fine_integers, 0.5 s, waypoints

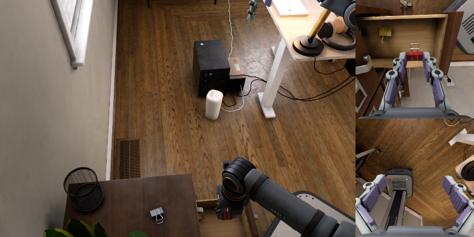R 641 -216 1015, 0 0 -100, 0 -100 0, 106. L 358 353 743, 0 0 -100, -71 -70 0, 31. Camera 251 721 1614, 40 -49 -78, -77 -63 0
64122,-21593,101505,31408,-2,-35,10594,35761,35340,74328,28976,-12131,-50,3134

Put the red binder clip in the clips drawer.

64103,-21570,101530,31415,-1,-18,10597,35563,35316,71521,28976,-12130,-49,2576
